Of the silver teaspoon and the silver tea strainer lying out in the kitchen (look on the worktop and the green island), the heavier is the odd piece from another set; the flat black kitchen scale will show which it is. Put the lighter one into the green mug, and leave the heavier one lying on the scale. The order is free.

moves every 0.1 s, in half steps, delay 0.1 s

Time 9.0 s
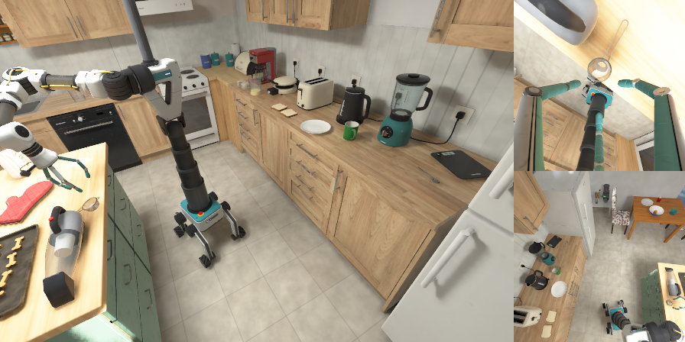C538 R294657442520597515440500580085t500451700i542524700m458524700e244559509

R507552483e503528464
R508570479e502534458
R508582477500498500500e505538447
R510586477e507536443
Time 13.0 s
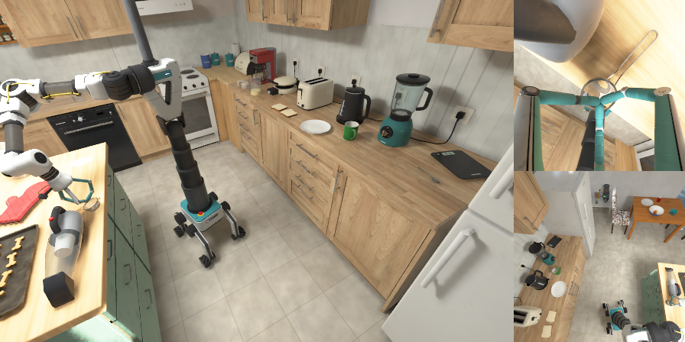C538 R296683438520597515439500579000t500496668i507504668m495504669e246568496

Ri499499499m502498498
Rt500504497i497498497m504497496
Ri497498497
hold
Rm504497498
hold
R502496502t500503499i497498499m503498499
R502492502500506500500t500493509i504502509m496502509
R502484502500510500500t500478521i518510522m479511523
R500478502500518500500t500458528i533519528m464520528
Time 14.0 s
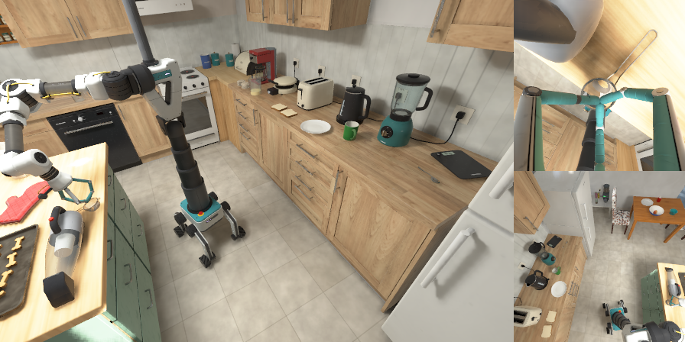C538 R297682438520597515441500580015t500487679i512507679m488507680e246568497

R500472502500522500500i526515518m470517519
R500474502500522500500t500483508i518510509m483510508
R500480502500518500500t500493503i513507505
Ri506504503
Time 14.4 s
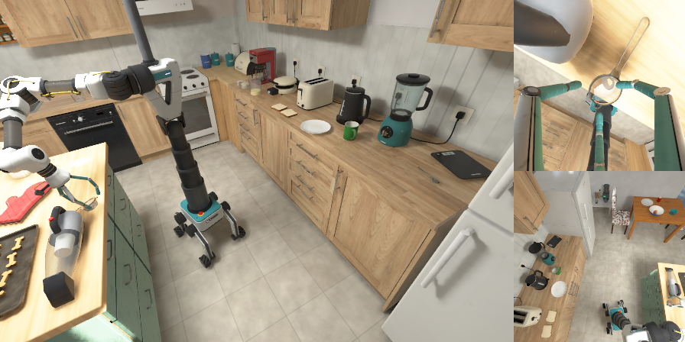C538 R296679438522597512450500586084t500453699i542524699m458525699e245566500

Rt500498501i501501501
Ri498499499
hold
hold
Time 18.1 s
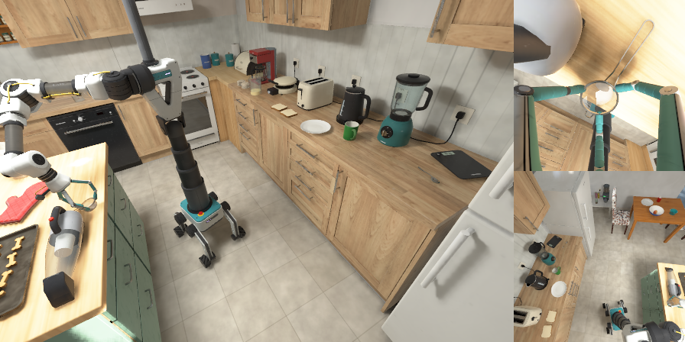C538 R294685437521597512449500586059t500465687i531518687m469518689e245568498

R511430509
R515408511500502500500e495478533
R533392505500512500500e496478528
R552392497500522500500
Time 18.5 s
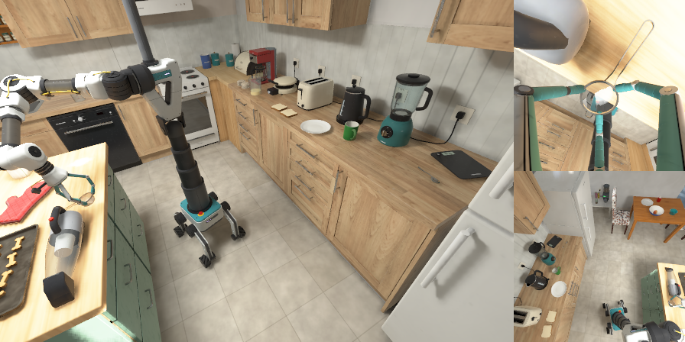C538 R296673438521597512451500587059t500465687i531518687m469518689e245564503

R571410486500532500500
R584436477502540500500
R594458468502546500500
R595472464500548500500
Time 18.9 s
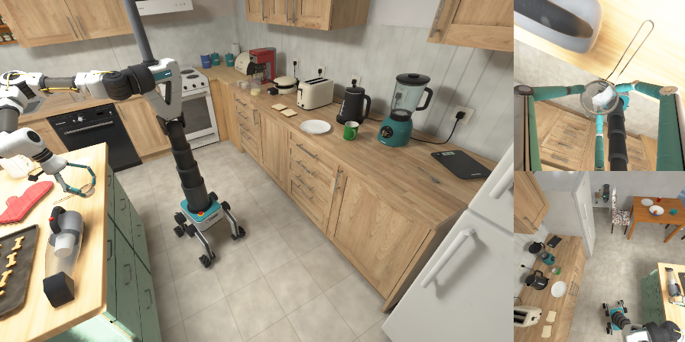C538 R307661434523597508468500595059t500465687i531518687m469518689e246561501

R595478464500548500500e513506445
R593482466500548498500
R588484468500544498500
R578484471500540498500
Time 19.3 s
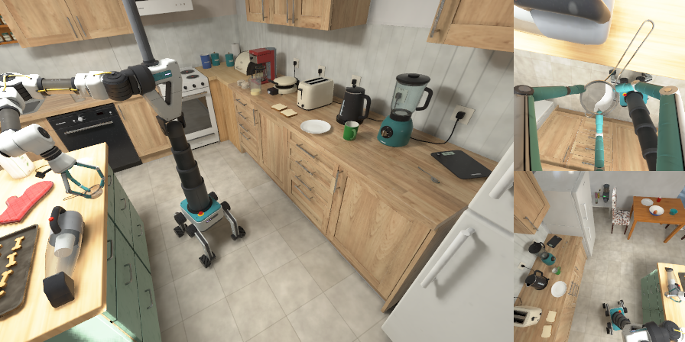C538 R322658428524597502493500600059t500465687i531518687m469518689e248561492

R562486477500532500500
R549490484500524500500
hold
R516496497
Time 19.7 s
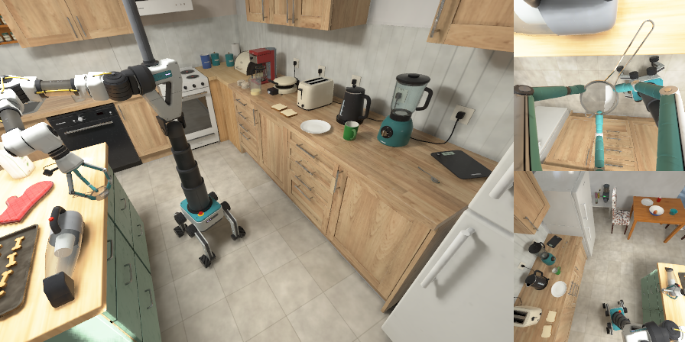C538 R330657425524597498508500600059t500465687i531518687m469518689e250562486

hold
Rt500507499i488495497m512495497
hold
hold
hold
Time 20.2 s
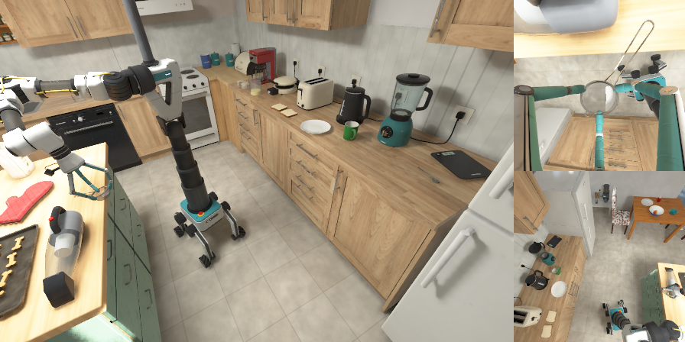C538 R331657424525597498509500600059t500465688i531518687m469518689e251562485

hold
R500498504
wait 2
B502500503
R500496502 B509501514
B518501529
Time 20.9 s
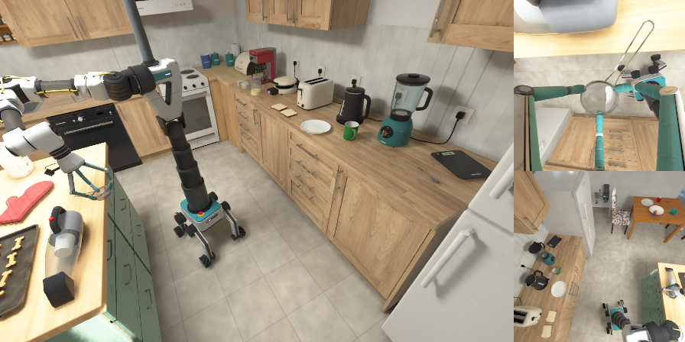C538 R331657424525597498508500600059t500465688i531518687m469518689e253561483

B528502544
B535503556
B542504566
B546504574
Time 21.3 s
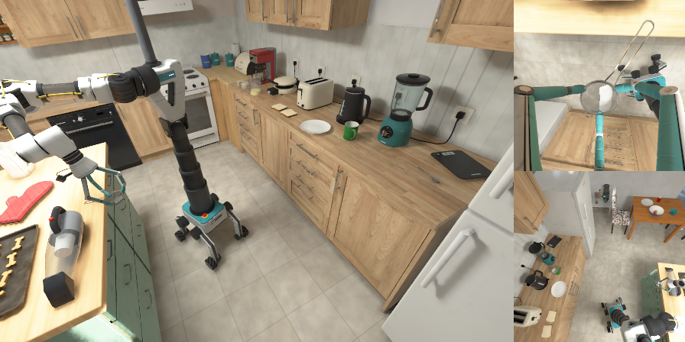C538 R359657412525597501495500600059t500465688i531518687m469518689e276561458

B549505577
B548505576
B545504572
B540504565
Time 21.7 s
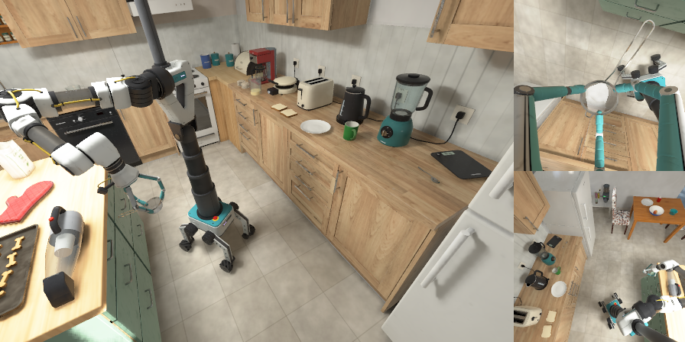C538 R407657401524597507474500596059t500465688i531518687m469518689e316561428

B534503555
B526502541
B516501526
Rt500506499i487495497m513496497 B507500512
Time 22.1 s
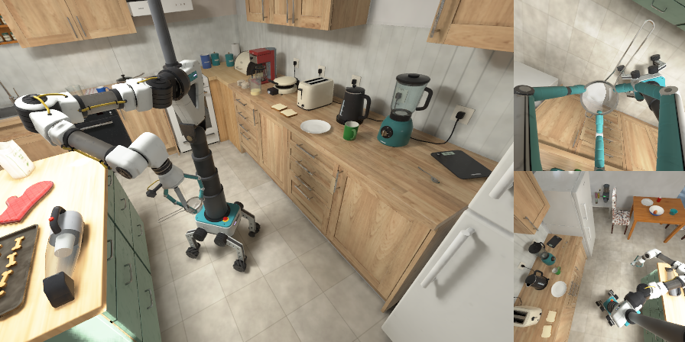C538 R441657400522597510460500592059t500465688i531518687m469518689e342561415

B505497511
B511493521
B520490537
B528486551
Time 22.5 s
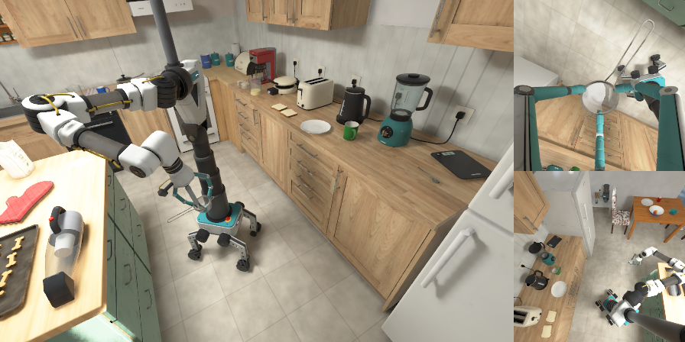C538 R449656400523597511456500590059t500465688i531518688m469519689e353561408

B534484563
B539482571
B542482575
B544481577
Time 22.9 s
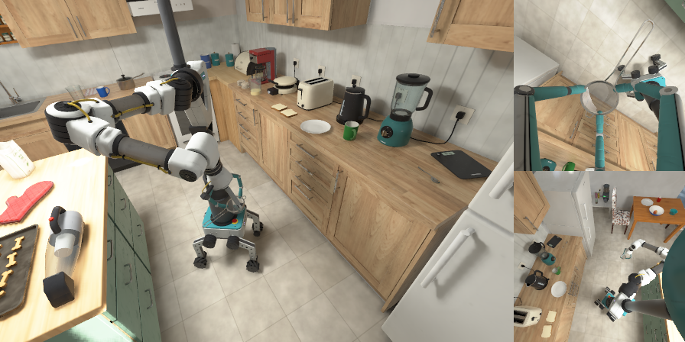C538 R487657399520597515440500580059t500465688i531518688m469519689e393562389

B542482575
B539483570
B533485560
B527488549
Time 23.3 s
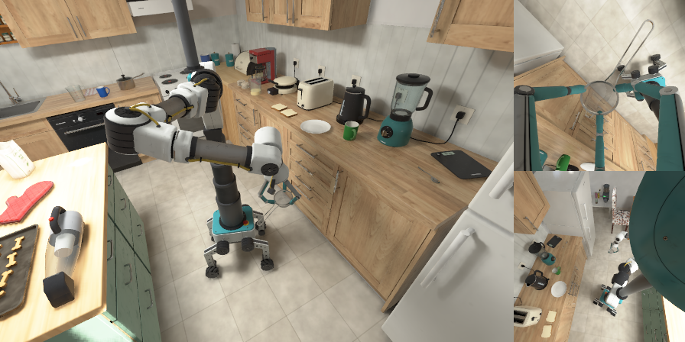C538 R530657407516597519425500566059t500465688i531518688m469519689e437561377

B519491535
B511495520
B504496510
B504493513
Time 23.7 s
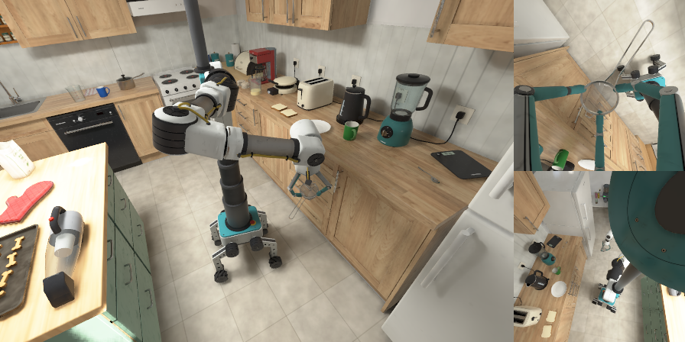C538 R547657413514597520419500559059t500465688i531518688m469519689e453561376

B508485527
B514478543
B519471556
B524466566
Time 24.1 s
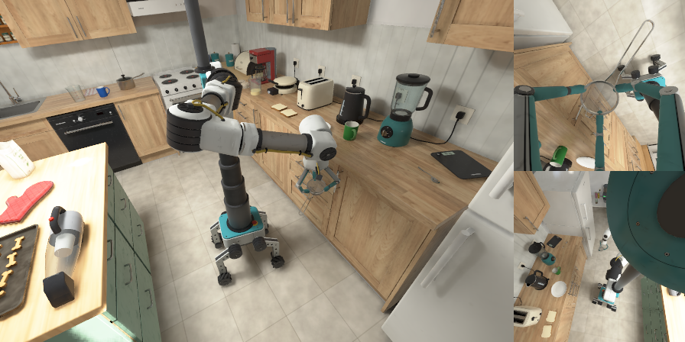C538 R560656418513597521414500551059t500465688i531518688m469519689e476562371

B527463573
R502500502 B528463577
B527464577
B526465573
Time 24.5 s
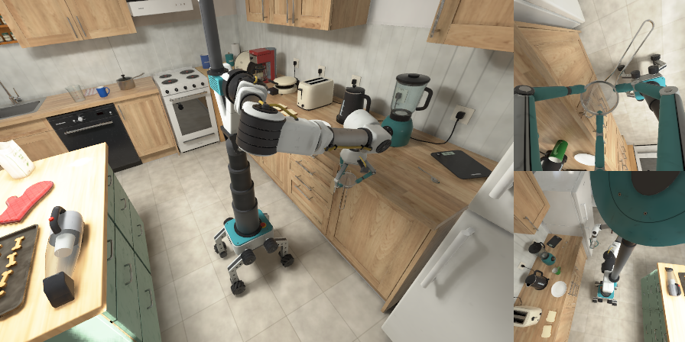C538 R595657430508597524405500532059t500465688i531518688m469519689e522562368

B524468566
B520473556
B515479543
B510486529
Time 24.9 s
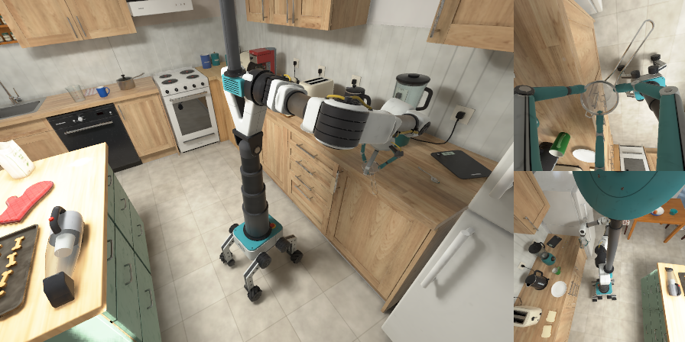C538 R620657448503597524401500515059t500465688i531518688m469519689e556561373

B505493514
B501495510
B500489518
B501479534
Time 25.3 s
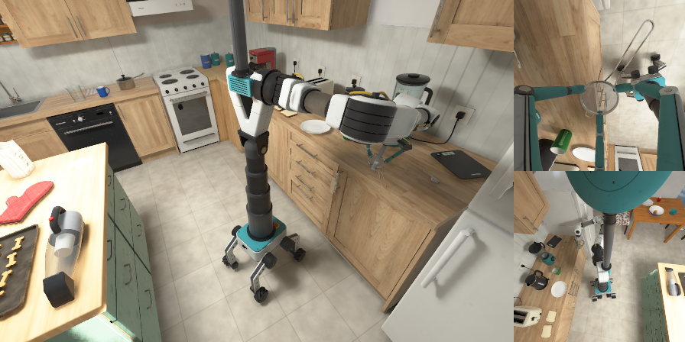C538 R625656454503597524400500510059t500465688i531518688m469519689e565561375

B502469548
B503461560
B504455569
B505453575
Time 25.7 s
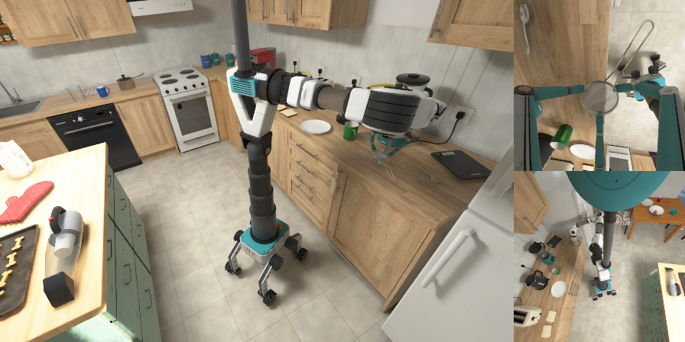C538 R639656466499597525400500496059t500465688i531518688m469519689e595562379

B506454577
B506456575
B506459570
B505463562
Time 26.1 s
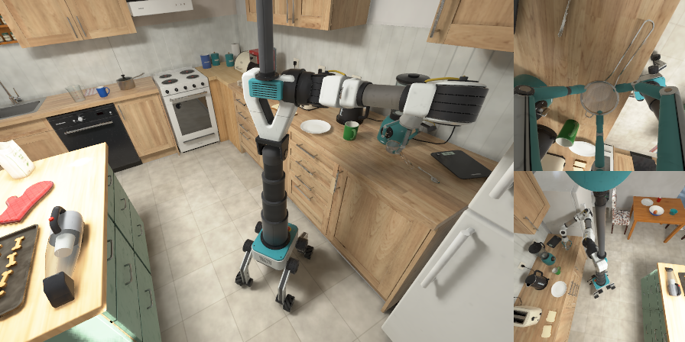C538 R659657487493597524403500474059t500465688i531518688m469519689e633562393

B504470551
Rt500505499i487496496m513494496 B502478537
B501487522
hold
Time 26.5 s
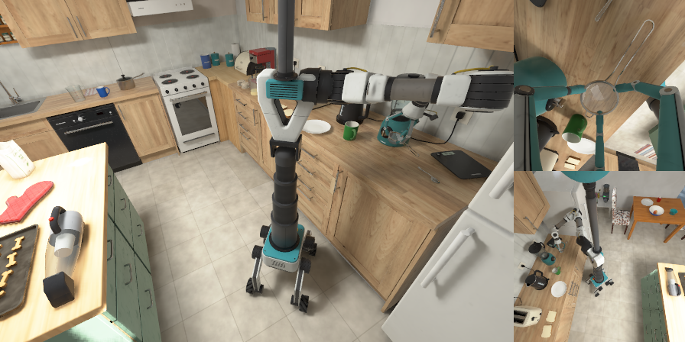C538 R668657503490597523408500461059t500465688i531519687m469519689e651561404

hold
hold
hold
hold
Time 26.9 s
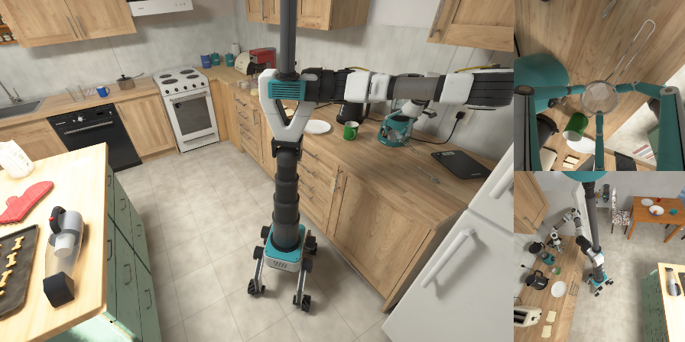C538 R666656504491597523408500461059t500465688i531519687m469518689e651561404

hold
R520502496500502500500 B500500500
R536502495500506500500
R564502492500512500500
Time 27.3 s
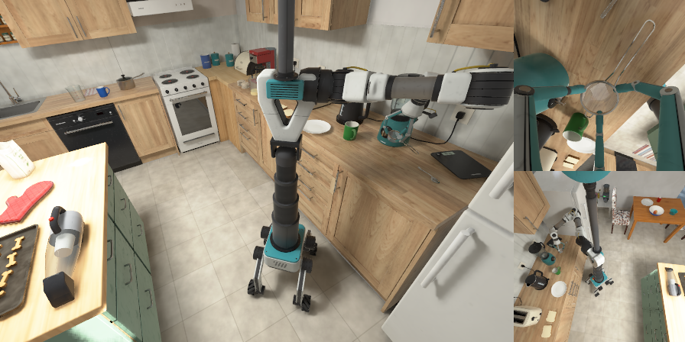C538 R668657503490597523408500461059t500465688i531519687m469518689e651561405

R586504491500516500500
R607506487500518500500e516514517
R621508485500520498500e520518522
R629508485500522498500e525524528
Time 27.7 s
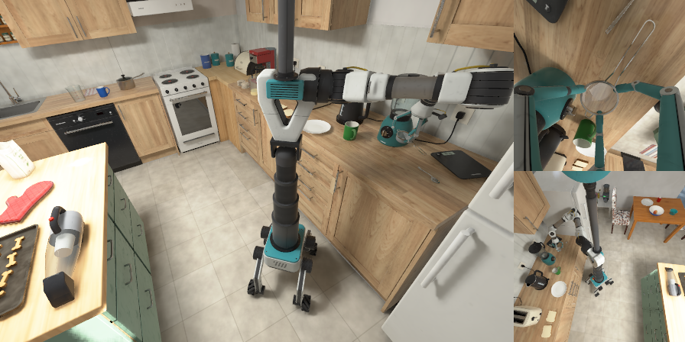C538 R682658502492597523405499469059t500465688i531519687m469518689e653563407

R631508485500522498500i487495497m513496497
R631508485500522498500
R631508485500522498500
R633508484500524498500
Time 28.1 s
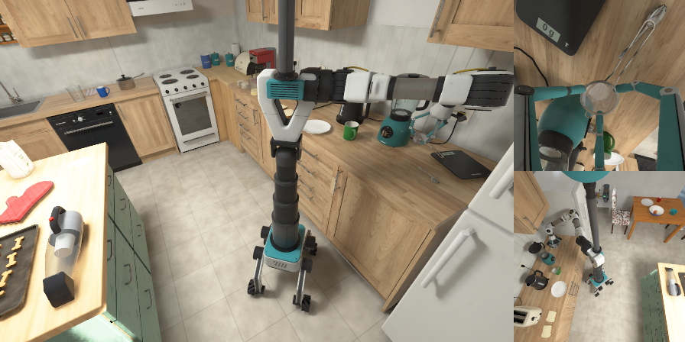C538 R703659499495597524402499480059t500465688i531519687m469519689e657566412

R633508484500524498500
R633508484500522498500
R631508485500522498500
R631508485500522498500
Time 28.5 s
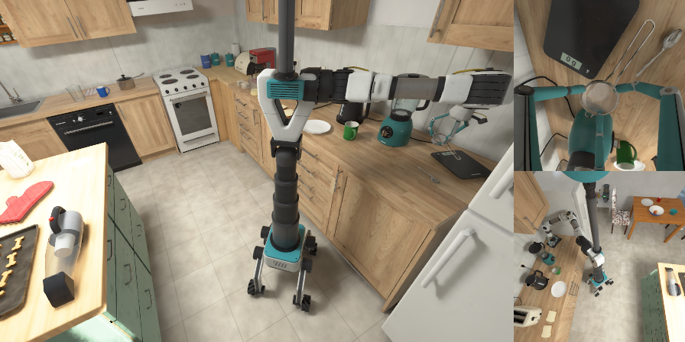C538 R724661497497597525400499492059t500465688i531519687m469519689e663569421

R629508485500522498500
R619508486498522498500
R605506487498520498500
R582502491498516498500
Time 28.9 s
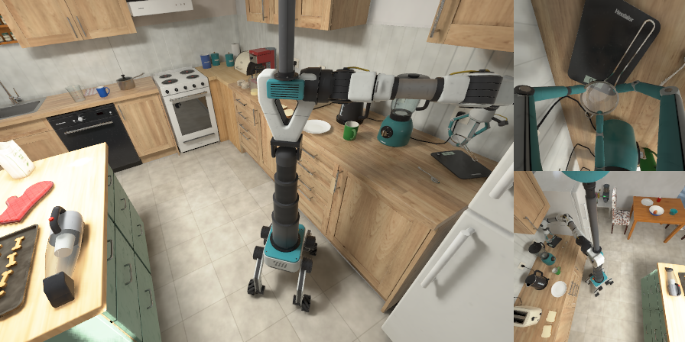C538 R745663495500597525400499504059t500465688i531519687m469519689e668574434

R558500493500512496500
R532498495
hold
hold
